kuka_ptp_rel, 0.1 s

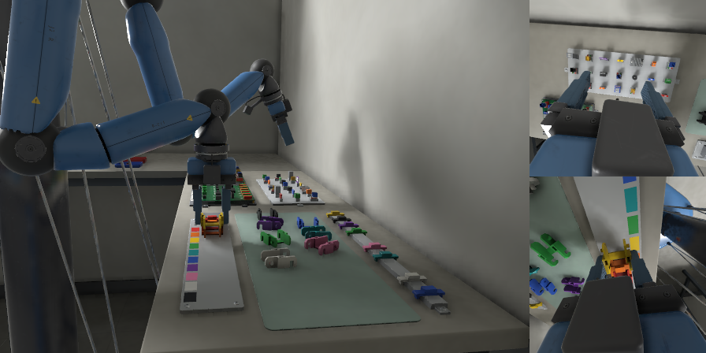R joints -26 -18 126 0 -109 110, 294 -109 50, 0 0 -100, -99 -11 0, 46. L joints 23 8 122 0 -105 -23, 492 391 182, 39 16 -91, 3 -99 -16, 94. Torso joints 761. Base. Camera 368 -916 278, 4 98 -17, 100 -4 2

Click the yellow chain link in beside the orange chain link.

R: PTP_REL {A1 0.05, A2 0.07, A3 -0.89, A4 0.00, A5 0.81, A6 -0.05}
R: GRIP(35.6)
L: PTP_REL {A1 -0.01, A2 0.03, A3 -0.06, A4 -0.01, A5 0.01, A6 0.01}
